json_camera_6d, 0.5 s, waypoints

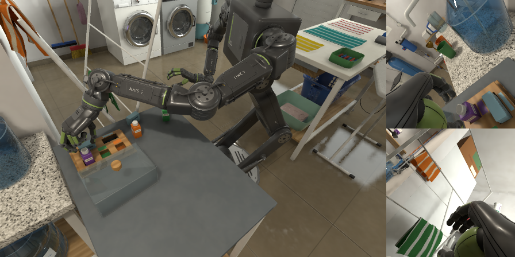R -126 -274 1242, -91 38 13, -35 -61 -71, 45, tips 15 17 125, 21 77 125, 4 77 125, -12 77 122, -28 79 110. L -355 50 686, -3 81 59, 77 -36 53, 43, tips 15 -18 124, 23 -76 125, 6 -76 125, -10 -40 66, -22 -39 60. Base. Camera 1495, 6 -72 -70
{"right": {"position": [-0.126, -0.274, 1.242], "rotation": [0.194, 0.691, -0.696, -0.354, -0.613, -0.706], "gripper": 0.045, "thumb": [0.015, 0.017, 0.125], "index": [0.021, 0.077, 0.125], "middle": [0.004, 0.077, 0.125], "ring": [-0.012, 0.077, 0.122], "little": [-0.028, 0.079, 0.110]}, "left": {"position": [-0.355, 0.050, 0.686], "rotation": [-0.638, -0.471, 0.609, 0.770, -0.360, 0.527], "gripper": 0.043, "thumb": [0.015, -0.018, 0.124], "index": [0.023, -0.076, 0.125], "middle": [0.006, -0.076, 0.125], "ring": [-0.010, -0.040, 0.066], "little": [-0.022, -0.039, 0.060]}, "base": [0.000, 0.000, 0.000]}

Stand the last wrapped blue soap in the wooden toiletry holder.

{"right": {"position": [-0.126, -0.275, 1.242], "rotation": [0.194, 0.692, -0.696, -0.352, -0.613, -0.707], "gripper": 0.046, "thumb": [0.015, 0.017, 0.125], "index": [0.021, 0.077, 0.125], "middle": [0.004, 0.078, 0.125], "ring": [-0.012, 0.078, 0.122], "little": [-0.028, 0.079, 0.110]}, "left": {"position": [-0.304, -0.022, 0.749], "rotation": [-0.104, -0.604, 0.790, 0.991, 0.006, 0.135], "gripper": 0.043, "thumb": [0.014, -0.018, 0.124], "index": [0.023, -0.076, 0.125], "middle": [0.006, -0.076, 0.125], "ring": [-0.010, -0.040, 0.066], "little": [-0.021, -0.040, 0.059]}, "base": [0.000, 0.000, 0.000]}
